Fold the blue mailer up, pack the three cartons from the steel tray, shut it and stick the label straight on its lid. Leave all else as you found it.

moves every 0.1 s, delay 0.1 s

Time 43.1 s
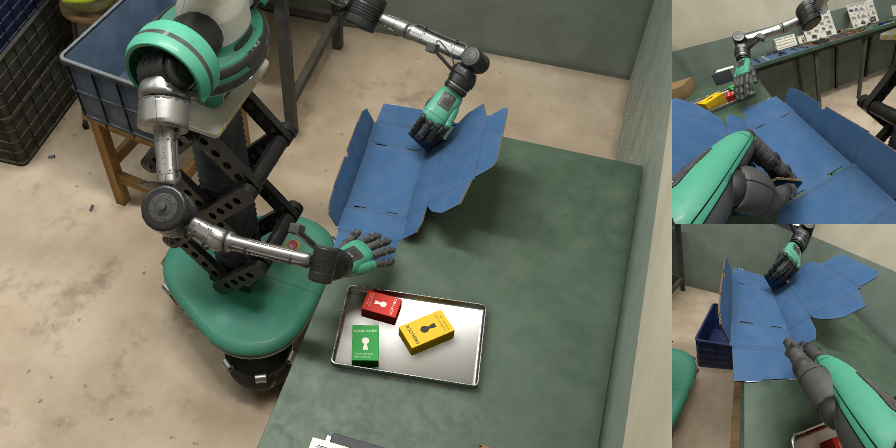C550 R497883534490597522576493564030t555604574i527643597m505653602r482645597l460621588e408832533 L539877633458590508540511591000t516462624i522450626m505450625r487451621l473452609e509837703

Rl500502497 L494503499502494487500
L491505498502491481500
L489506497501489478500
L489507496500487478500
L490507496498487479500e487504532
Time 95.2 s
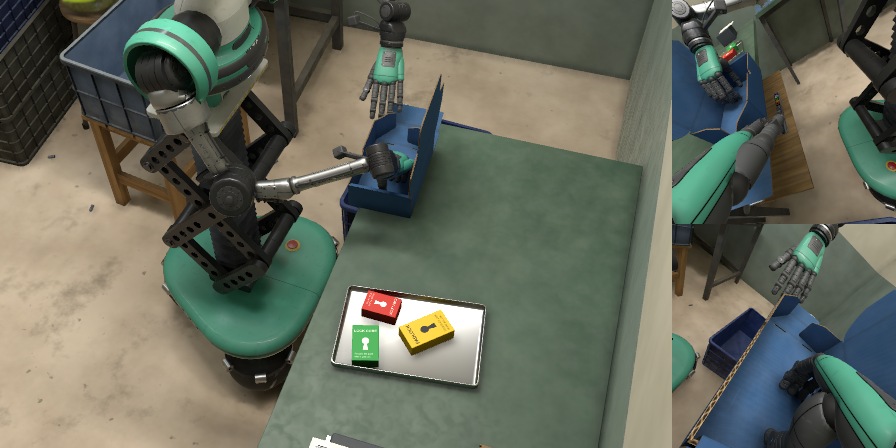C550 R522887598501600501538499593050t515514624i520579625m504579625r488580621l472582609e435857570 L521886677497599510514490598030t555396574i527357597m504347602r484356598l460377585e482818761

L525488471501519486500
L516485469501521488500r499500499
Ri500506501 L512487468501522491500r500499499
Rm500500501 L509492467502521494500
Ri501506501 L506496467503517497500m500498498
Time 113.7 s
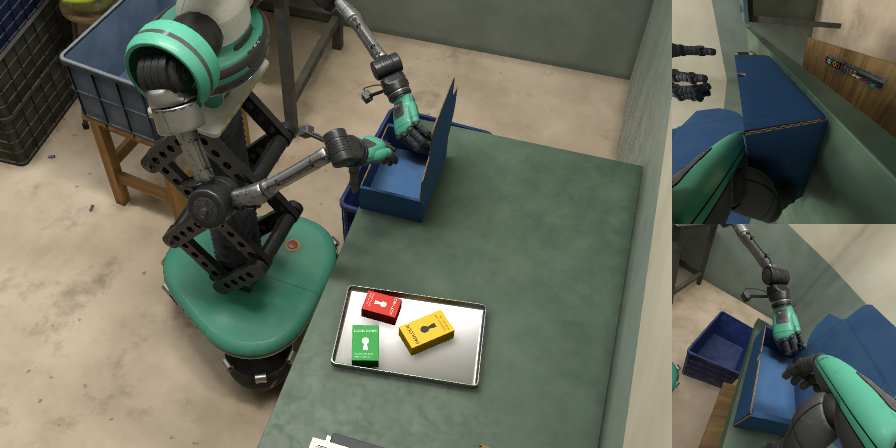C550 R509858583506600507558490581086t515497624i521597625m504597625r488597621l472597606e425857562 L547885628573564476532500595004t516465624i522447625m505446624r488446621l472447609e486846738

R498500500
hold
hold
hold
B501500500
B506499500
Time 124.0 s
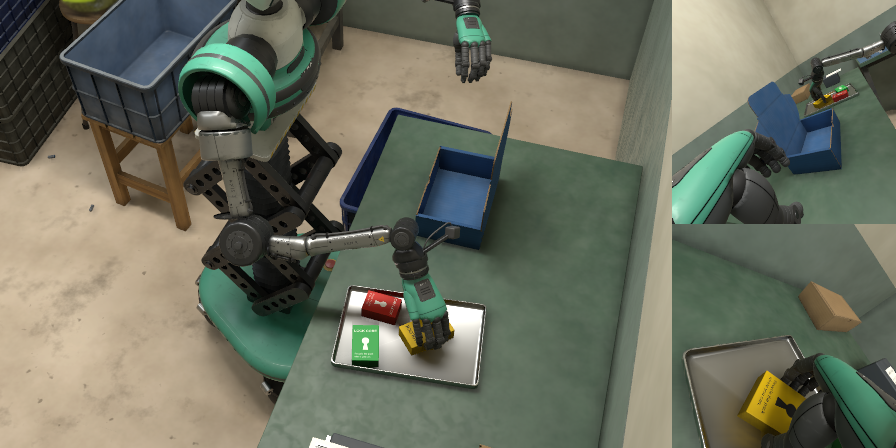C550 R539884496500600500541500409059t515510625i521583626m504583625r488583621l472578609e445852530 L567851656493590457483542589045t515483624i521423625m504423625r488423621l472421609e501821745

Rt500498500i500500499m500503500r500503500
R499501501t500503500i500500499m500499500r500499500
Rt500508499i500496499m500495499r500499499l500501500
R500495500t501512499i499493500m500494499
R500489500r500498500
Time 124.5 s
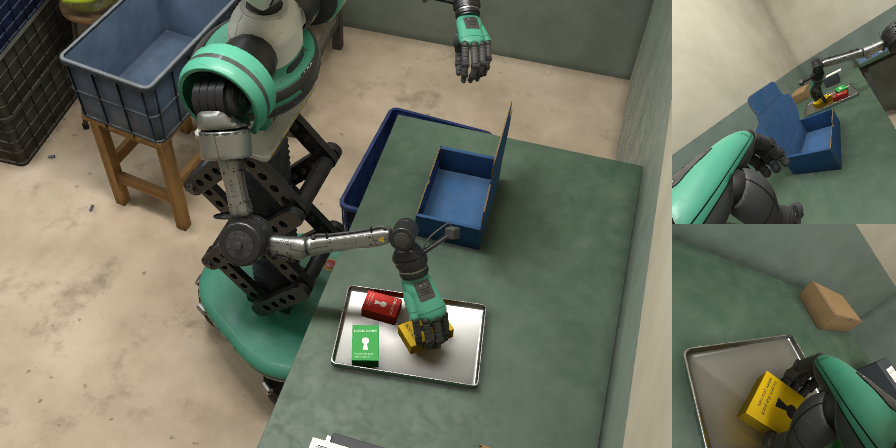C550 R539884496500600500541500409055t515512625i521581625m504581625r488582621l472578609e445852530 L567851656493590457483542589045t515483624i521423625m504423625r488423621l472421609e501821745

R500479500t501513499i500491500m500494500l500498500
R499469500
R495453502t500513498
R492445505e504487488
R493458508500498500500
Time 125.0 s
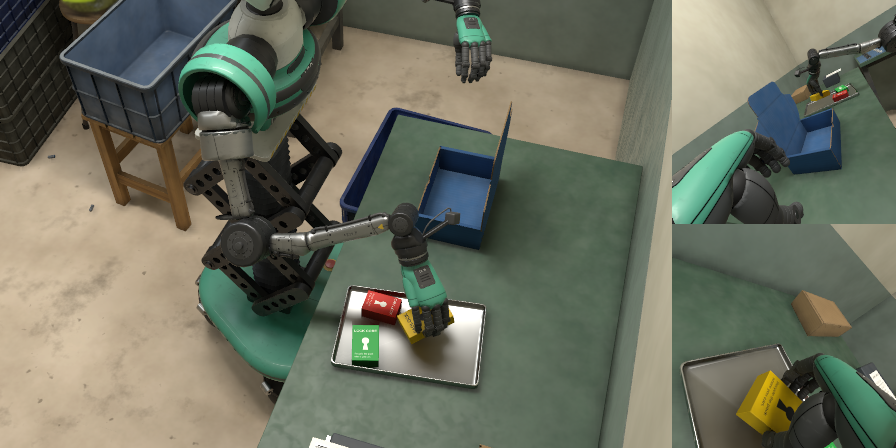C550 R538870497500600500541499409053t516512625i521580626m504580626r488581622l472576609e446850528 L568851655493590457483542589045t515483624i521423625m504423625r488423621l472421609e501821745

R496479511500496501500
R499495519501491501500
R503498527501486500500
R506500535500479500500
R509499541500472500500
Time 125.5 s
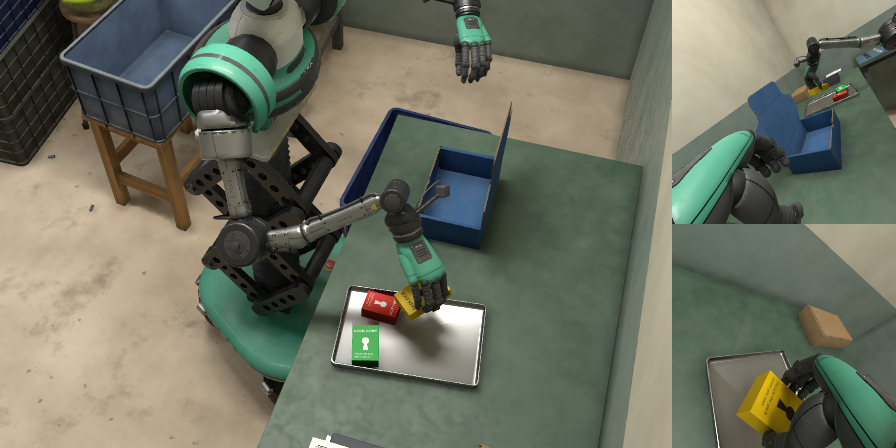C550 R537862506500600500554500416053t516512624i521580626m504580626r488581622l472576609e445848526 L568851655493590457483542589045t515483624i521423625m504423625r488423621l472421609e501821745

R511500548500465500500
R513499553501460500500
R515500557501454500500t499513499
R516500559501450500500
R517500561500446500500
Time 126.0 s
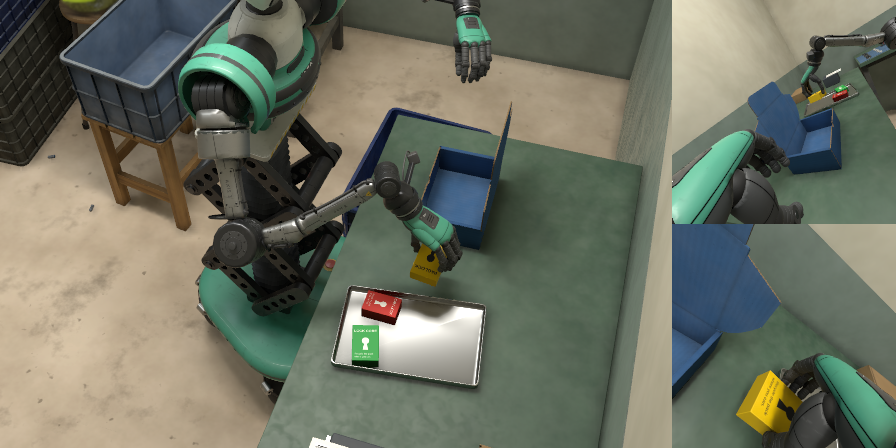C550 R543863532500600500595500469054t515512624i521580626m504580626r488581622l472576609e443849527 L567851655493590457483542589045t515483624i521423625m504423625r488423621l472421609e501821745

R518501563500445500500
R518500563501445500500
R518500561502447500500
R517499558501450500500
R516500555501455500500
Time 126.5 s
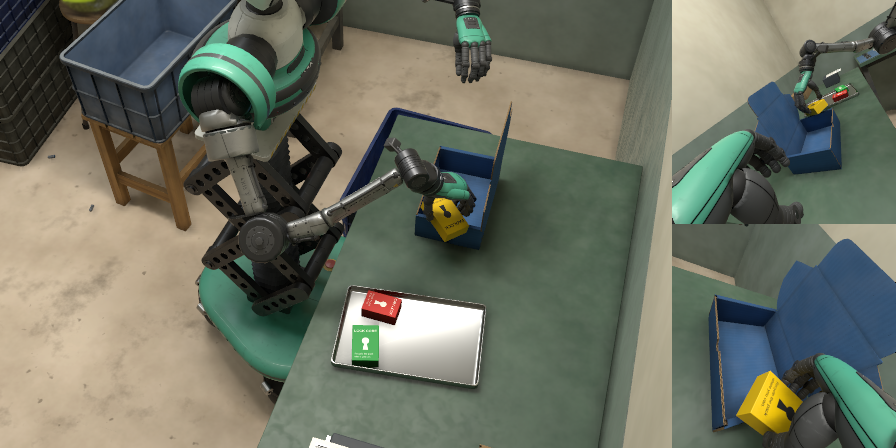C550 R551864562499600500582501557054t515512624i521580626m504580626r488581622l472576609e455847528 L567851655493590457483542589045t515483624i521423625m504423625r488423621l472421609e501821745

R514499550501462500500
R512499544501468500500
R510499536501475499500
R508499528501481499500
R505498518500488500500
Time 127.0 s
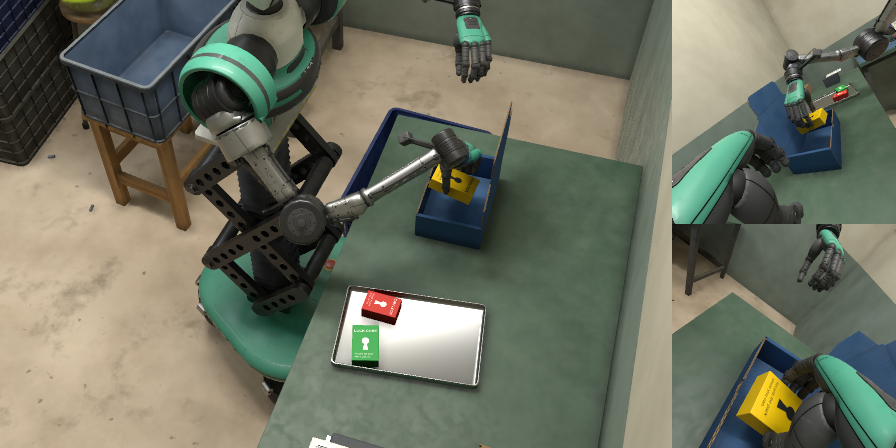C550 R557865585500600500538500592054t515512624i521580626m504580626r488581622l472576609e474844537 L568851656493590457483542589045t515483624i521423625m504423625r488423621l472421609e501821745

R503498510500493500500
hold
hold
hold
R499503500
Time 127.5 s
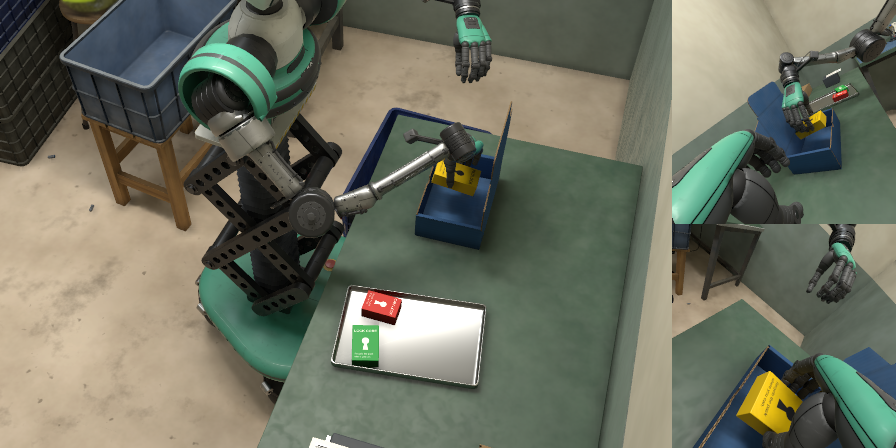C550 R558865588500600500529500596054t515512624i521580626m504580626r488581622l472576609e479842540 L568851656493590457483542589045t515483624i521423625m504423625r488423621l472421609e501821745

R499509500
R499517499
R499521498500501500500
R500523499
R500522499
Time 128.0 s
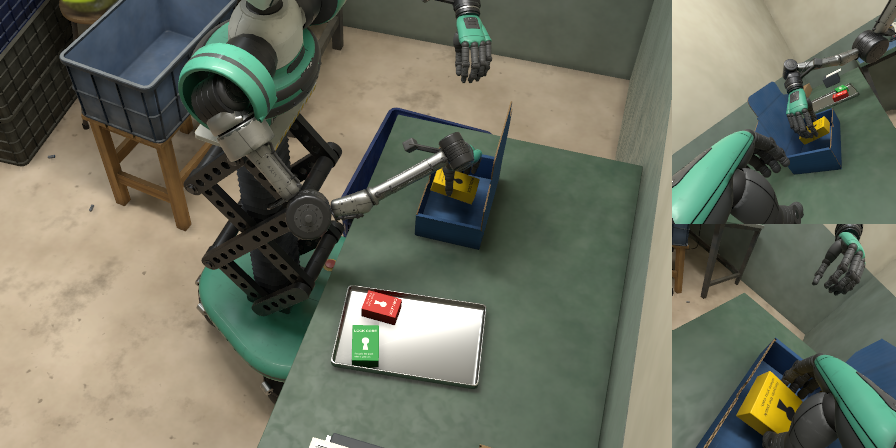C550 R558873588500600500531500595054t515512624i521580626m504580626r488581622l472576609e477844541 L568851656493590457483542589045t515483624i521423625m504423625r488423621l472421609e501821745

R500520500
R499518500
R499515501
R499511500
R500506500
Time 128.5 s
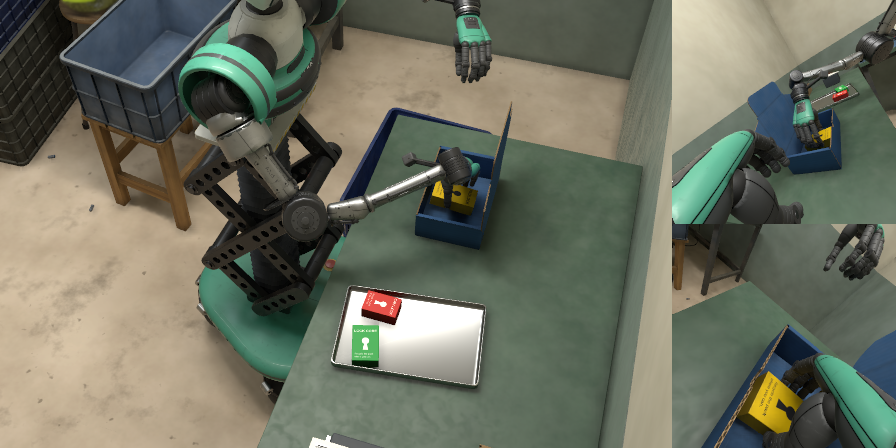C550 R558882588500600500531500595053t515512624i521580626m504580626r488581622l472576609e475847542 L567851656493590457483542589045t515483624i521423625m504423625r488423621l472421609e501821745

R500503500
hold
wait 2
R500500500t500507500i500496500m500498500
Rt501500500i500499500m500499500r500499500
Rt500499500i500501500m500501500r500501500l500501500
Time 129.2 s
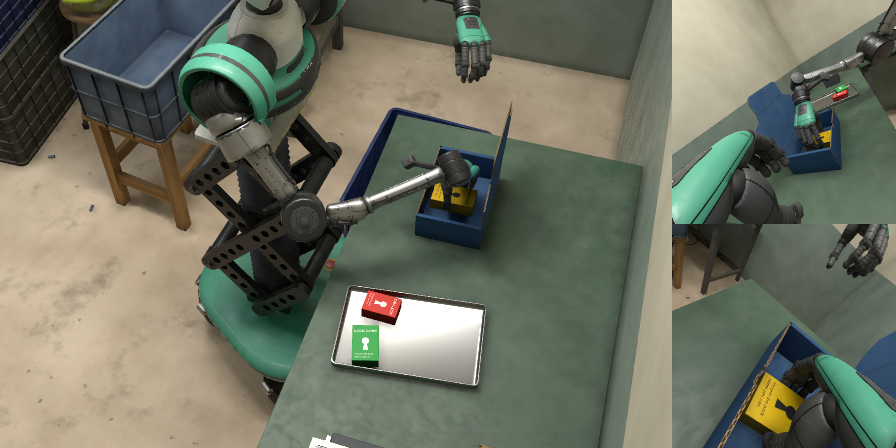C550 R558884588500600500531500595054t515511625i522579626m504580626r488581622l472576609e474848542 L567851656493590457483542589045t515483624i521423625m504423625r488423621l472421609e501821745

Rt500499500i500502500m500502500r500503500l500502500
Rt500499500i500503500m500503500r500504500l500503500
Rt500498500i500503500m500503500r500504500l500504500
Rt500496500i500504500m500504500r500503500l500504500
Rt500497500
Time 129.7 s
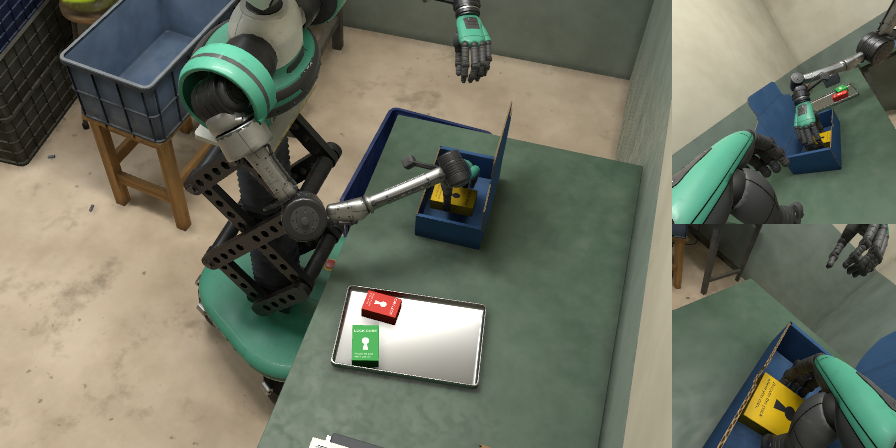C550 R558884588500600500531500595060t515508625i522582626m504583626r488584622l472579609e474848542 L567851656493590457483542589045t515483624i521423625m504423625r488423621l472421609e501821745

R500497500t499500500m500503500l501504500
R500492500t500502500m500501500l501504500
R500482500
R500470499
R500463499l500501500
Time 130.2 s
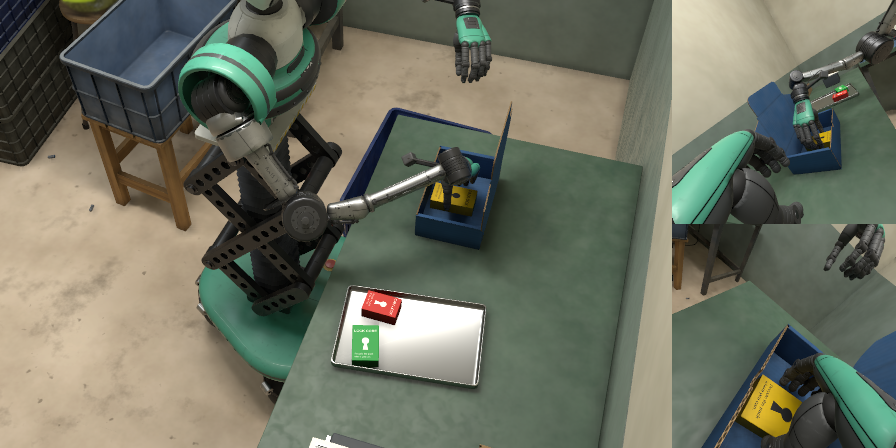C550 R558881588500600500531500595064t515507625i522585626m504586626r488586622l473585609e475847542 L567851656493590457483542589045t515483624i521423625m504423625r488423621l472421609e501821745

R500464499
R498472498500502500500l500501500
R496483493500504500500l500501500
R489492482500510500500l500501500
R481496467500519500500l500501500
